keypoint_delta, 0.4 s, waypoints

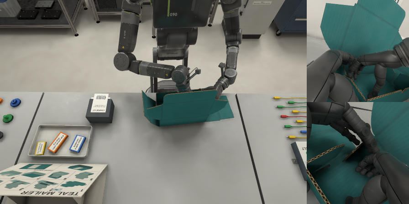R 185 873 478, 1 100 0, 52 -1 -86, 56, tips 15 11 124, 21 82 125, 5 82 125, -12 83 122, -28 85 109. L 227 824 510, -91 38 -16, -2 34 94, 96, tips 13 18 119, 21 -107 124, 5 -108 124, -7 -114 118, -28 -103 103. Base. Camera 1740, -1 86 51, 100 2 0

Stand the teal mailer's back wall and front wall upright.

R501512502498500497495501506t505504500i501500500m500503501r500500500l500500500 L496508498500493503497507512t502494502i500507502m498504502r494514504l501502501 B500500500
